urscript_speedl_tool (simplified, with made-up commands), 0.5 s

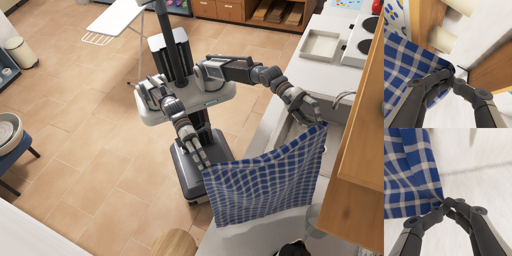R -103 809 477, 40 10 -91, -6 -99 -13, 0, tips 0 -5 144, 12 2 146, -12 2 146. L 262 806 596, 46 5 -89, 39 -91 14, 0, tips 0 6 144, 12 -4 146, -12 -4 147. Camera 2336, -14 78 61, 98 17 0

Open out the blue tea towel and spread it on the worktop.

right: speedl(in_tool([-0.002, 0.009, 0.004, -0.02, 0.00, -0.01]), a=5)
right: rq_move(255)
right: set_thumb([0.000, 0.000, 0.000])
right: set_index([0.000, 0.000, 0.000])
right: set_middle([0.000, 0.000, 0.000])
left: speedl(in_tool([-0.006, 0.004, 0.003, -0.02, -0.01, 0.00]), a=5)
left: rq_move(255)
left: set_thumb([0.000, 0.000, 0.000])
left: set_index([0.000, 0.000, 0.000])
left: set_middle([0.000, 0.000, 0.000])
